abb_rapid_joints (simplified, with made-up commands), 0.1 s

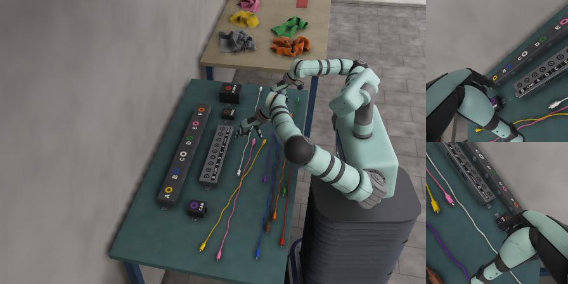R joints -49 73 63 130 105 -75 37, 314 -466 1009, -1 0 -100, 100 0 -1, 61, tips 13 -11 103, 13 89 104, 5 37 63. L joints 134 33 -90 96 118 -93 120, 464 -74 1139, 0 0 -100, -100 0 0, 61, tips 13 11 103, 13 -89 104, 5 -37 62. Torso joints 228. Base. Camera 502 1138 2275, 6 -72 -69, -100 -4 -5
T_ROB_R: MoveAbsJ [-49.2,73.4,63.5,130.4,105.3,-74.5,37.4], v10, fine, tool0;
T_ROB_R: g_MoveTo 60.7;
T_ROB_R: Set_thumb [12.7,-10.6,103.2];
T_ROB_R: Set_index [13.0,88.8,103.9];
T_ROB_R: Set_middle [4.8,36.6,62.8];
T_ROB_L: MoveAbsJ [134.4,33.0,-89.9,95.7,118.0,-93.1,119.9], v10, fine, tool0;
T_ROB_L: g_MoveTo 60.7;
T_ROB_L: Set_thumb [12.7,10.6,103.2];
T_ROB_L: Set_index [13.0,-88.8,103.9];
T_ROB_L: Set_middle [5.2,-36.6,62.4];
Set_torso [228.4];
Set_base [0.0,0.0,0.0];

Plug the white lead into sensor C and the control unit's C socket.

T_ROB_R: MoveAbsJ [-49.3,72.9,63.9,130.9,105.1,-74.7,37.4], v400, fine, tool0;
T_ROB_R: g_MoveTo 60.3;
T_ROB_R: Set_thumb [12.6,-10.3,103.3];
T_ROB_R: Set_index [12.9,88.9,104.2];
T_ROB_R: Set_middle [4.8,36.6,62.6];
T_ROB_L: MoveAbsJ [134.7,33.3,-90.0,96.4,118.0,-93.1,120.2], v500, fine, tool0;
T_ROB_L: g_MoveTo 60.8;
T_ROB_L: Set_thumb [12.7,10.3,103.3];
T_ROB_L: Set_index [12.9,-89.0,104.1];
T_ROB_L: Set_middle [5.0,-36.6,62.8];
Set_base [23.1,-49.4,-5.0];
